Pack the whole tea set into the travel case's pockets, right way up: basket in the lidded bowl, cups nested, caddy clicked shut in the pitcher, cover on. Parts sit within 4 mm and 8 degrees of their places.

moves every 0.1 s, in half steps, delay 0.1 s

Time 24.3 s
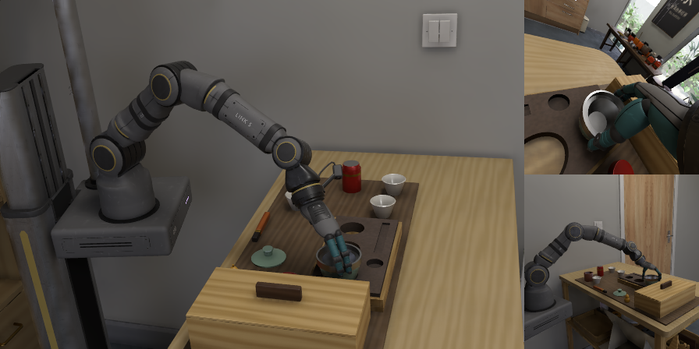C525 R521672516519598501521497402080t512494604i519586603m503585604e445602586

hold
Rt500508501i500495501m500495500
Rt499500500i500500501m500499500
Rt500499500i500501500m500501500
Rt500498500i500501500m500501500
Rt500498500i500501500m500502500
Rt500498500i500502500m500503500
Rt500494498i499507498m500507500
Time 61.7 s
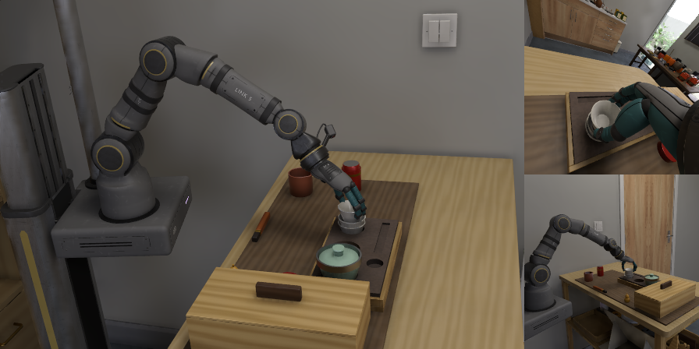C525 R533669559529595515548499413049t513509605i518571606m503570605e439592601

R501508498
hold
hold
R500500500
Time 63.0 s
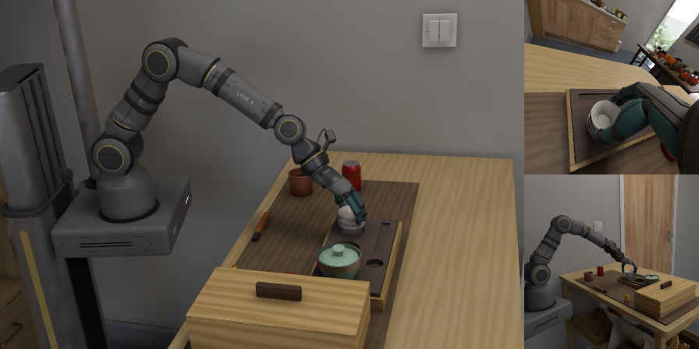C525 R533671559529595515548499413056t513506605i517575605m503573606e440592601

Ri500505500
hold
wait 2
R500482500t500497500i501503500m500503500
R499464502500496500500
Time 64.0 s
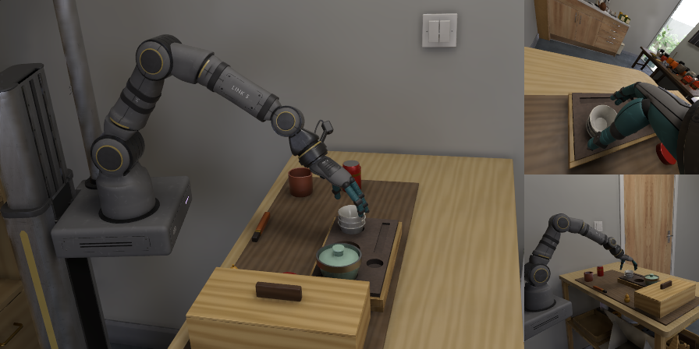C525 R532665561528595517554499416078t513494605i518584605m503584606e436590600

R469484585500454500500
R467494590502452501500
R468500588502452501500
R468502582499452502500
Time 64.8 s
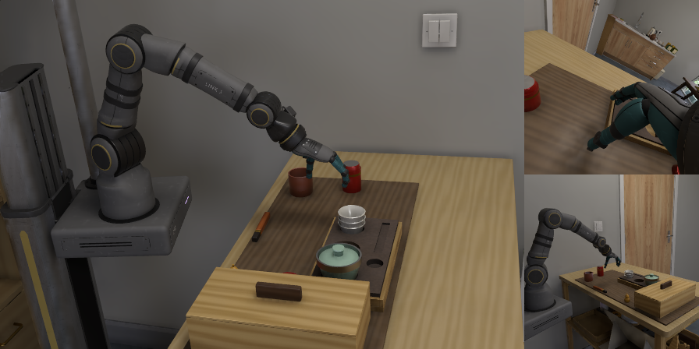C525 R522663587515595527588499453078t513494605i518584605m503584606e422584598

R472502579500452500500
R470502583500452500500
R466504592500454500500
R463506600502456501500
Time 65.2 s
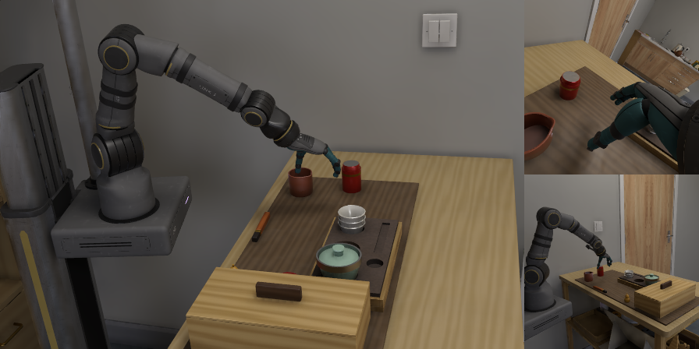C525 R517663599507595530597499477078t513494605i518584605m503584606e418583596

R463510606500460500500
R461516605499466502500
R468524582499478502500
R480526554
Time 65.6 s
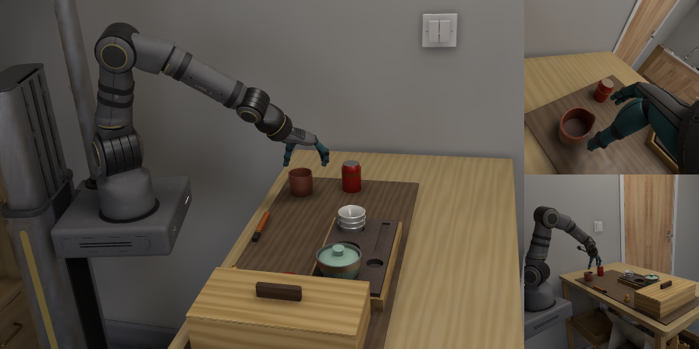C525 R511665616501595530600499500078t513494605i518584605m503584606e416582597

R490522529502496501500
R495516513
R498508506
hold
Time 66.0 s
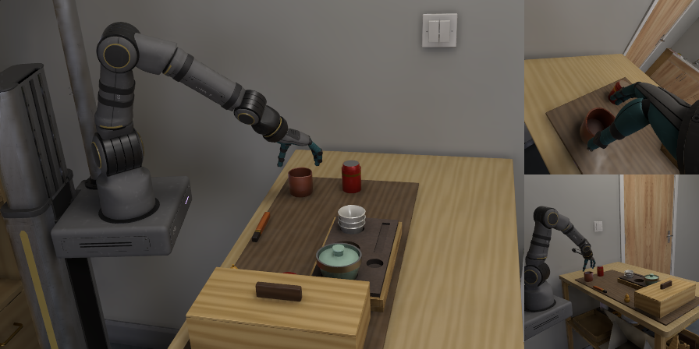C525 R508669623498595530600500505078t513494605i518584605m503584606e417583597

hold
hold
hold
R503510499
R505522498
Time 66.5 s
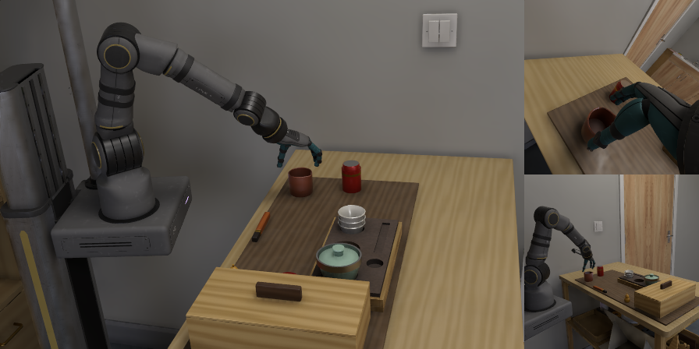C525 R508669624498595530600500505078t513494605i518584605m503584606e417583597

R505536498
R503542497
R503540499
R500536500
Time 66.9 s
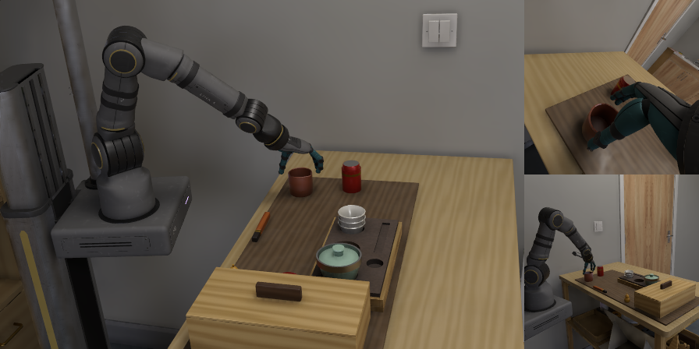C525 R508674623498595531600500505078t513494605i518584605m503584606e420584594

R501524498
hold
hold
hold
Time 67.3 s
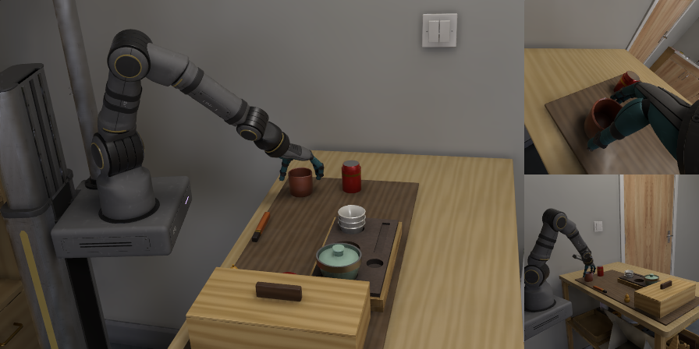C525 R508678623498595531600500505078t513494605i518584605m503584606e423586591

hold
Rt500505500i500495500m500496500
R500500500
Ri500495500m500496500
Rt500504500i500496500m500496500
Rt500504500i500495500m500496500
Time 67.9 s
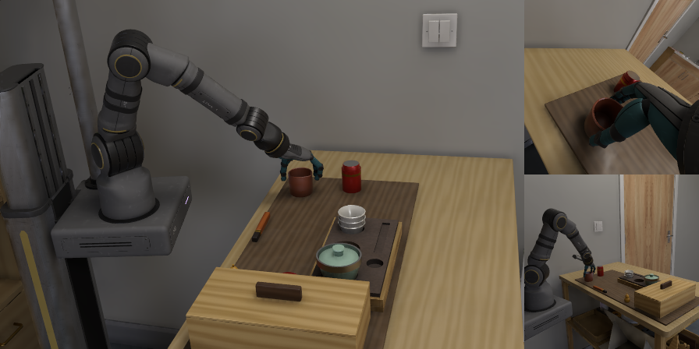C525 R508678623498595530600500505068t513499605i518579605m503580606e423586591

Rt500504500i500495500m500496500
Rt500504500i500495500m500495500
Rt500504500i500495500m500495500
Rt500504500i500495500m500495500
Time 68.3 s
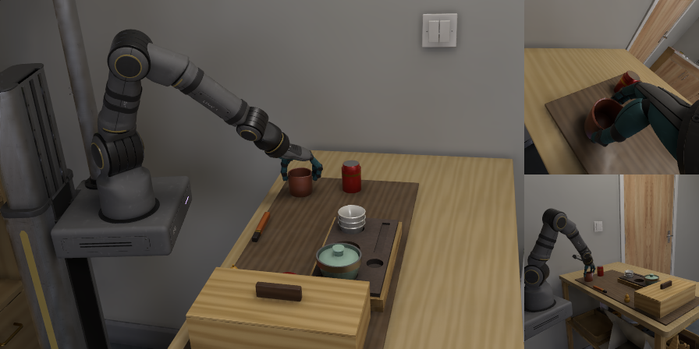C525 R508678623498595530600500505058t513503605i518573605m503575606e423586591

Rt500499500i500501500m500495500
Rt500503500i500498500m500499499
Rt500512500i499493500m500497499
Rt501521499i499488499m500495499
Rt501522498i499487499m500493499
R501490498t501522498i500486499m500492499
R502472496
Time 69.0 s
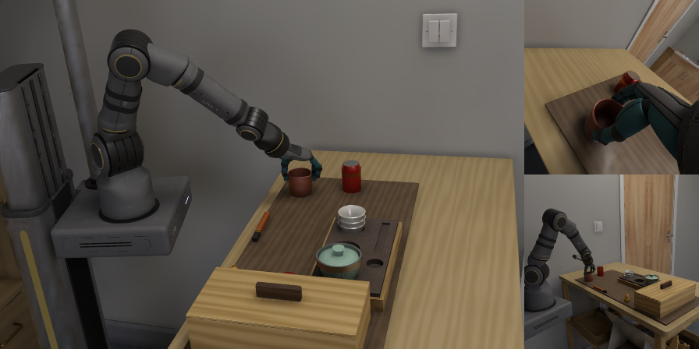C525 R508678623498595531600500505054t513506605i518571605m503572605e423586591

R505450483500504500500
R508432460500512500500
R513426432500520500500
R519434406500524500500
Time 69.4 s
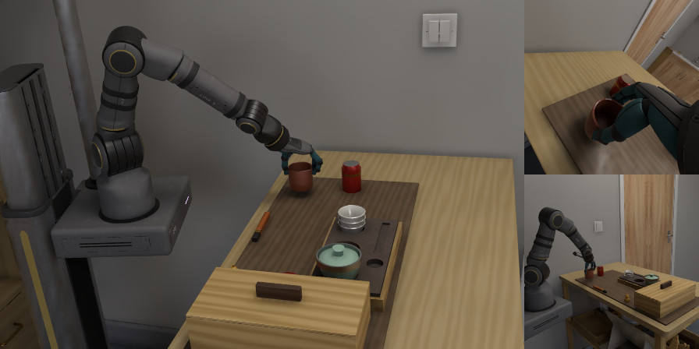C525 R509672621499595530600500503053t512506605i518571605m503572605e419584594

R523448386500526500500
R526462374500528500500
R526472368500530500500
R524476367500530500500
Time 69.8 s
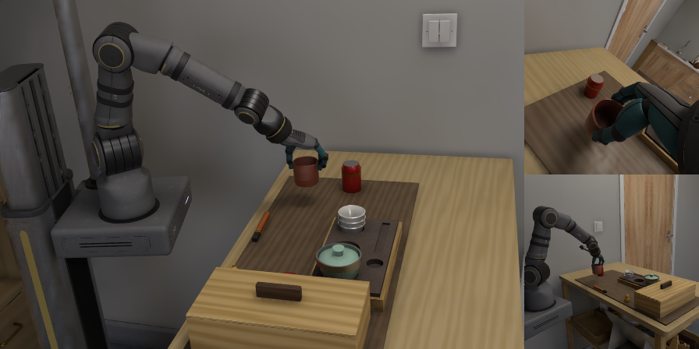C525 R512663605503595530599500489053t512506605i518571605m503572605e415582597

R524476367500532500500
R524476367500532500500
R526476368500532500500
R526476368500532500500
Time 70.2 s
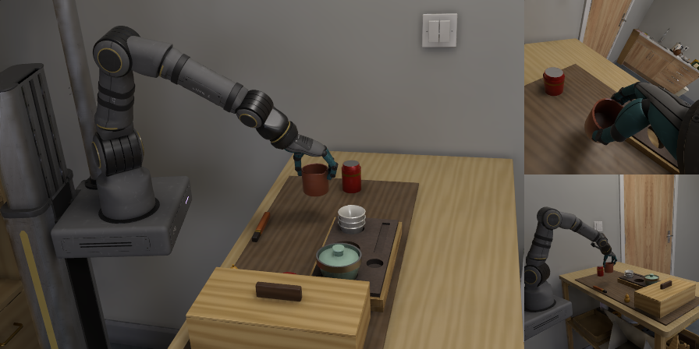C525 R517659584509595530596500472053t512506605i518571605m503572605e417584592

R526478368500532500500
R526476368498530499500
R526482368497528501500
R525494370497528501500
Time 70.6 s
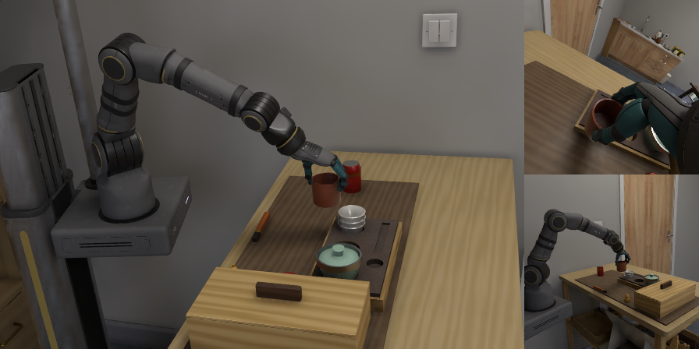C525 R521655563514595528590500456053t512506605i518571605m503572605e421587586

R524518380498524499500
R520550400
R516568431
R508566460500504500500e516534461
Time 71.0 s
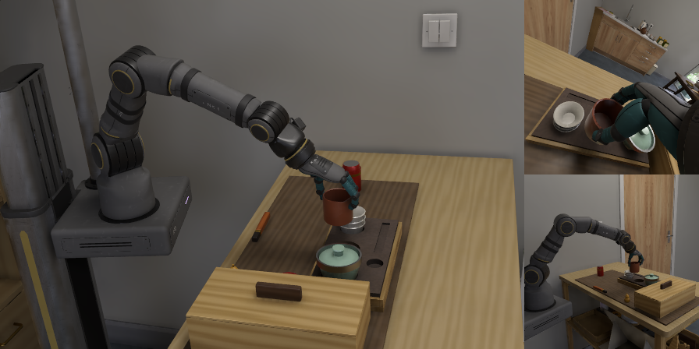C525 R525657543517595526583500445053t512506605i518571605m503572605e427593579

R502550484
R502530494
R501518498
hold
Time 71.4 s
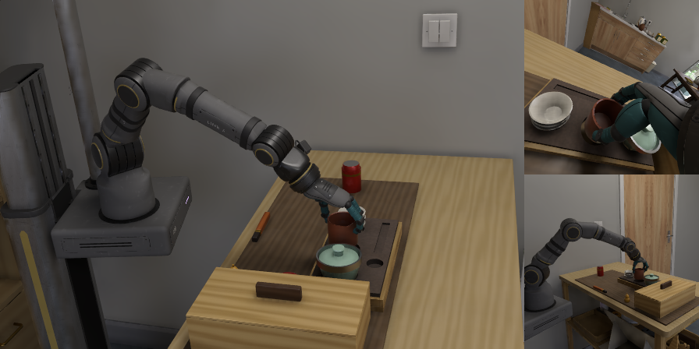C525 R526666538517595526582501443053t512506605i518571605m503572605e430597574

hold
hold
hold
Rt503521497i499486498
hold
